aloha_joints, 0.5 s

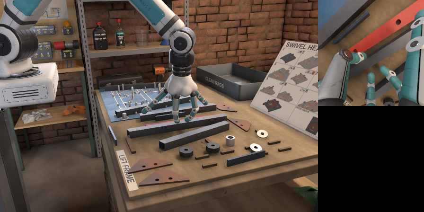R joints 25 36 101 10 47 59, 554 -197 63, 0 13 -99, -1 -99 -13, 43, tips 0 -30 147, 113 -37 129, 17 24 146, -17 24 146, -113 -37 129. Torso joints 694. Base. Camera 245 -982 394, 27 90 -33, 95 -30 -4
[0.437, 0.632, 1.761, 0.168, 0.812, 1.022, 0.27, 0.000, -0.030, 0.147, 0.113, -0.037, 0.129, 0.017, 0.024, 0.146, -0.017, 0.024, 0.146, -0.113, -0.037, 0.129, 0.694, 0.000, 0.000, 0.000]

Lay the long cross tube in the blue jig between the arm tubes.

[0.442, 0.685, 1.761, 0.193, 0.758, 0.992, 0.27, 0.000, -0.029, 0.147, 0.113, -0.037, 0.129, 0.017, 0.024, 0.146, -0.017, 0.023, 0.146, -0.113, -0.036, 0.129, 0.694, 0.000, 0.000, 0.000]
